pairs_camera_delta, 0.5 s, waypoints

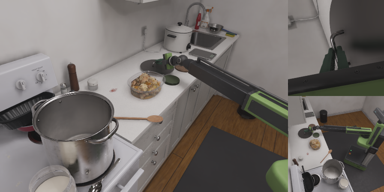R 105 -262 1501, -58 -11 81, 19 95 26, 9. Camera 1602, 6 -82 -57

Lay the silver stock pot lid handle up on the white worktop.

position x=-1 y=+8 z=+5 rotation rx=-0.1 ry=+0.1 rz=-0.1 grip=-9
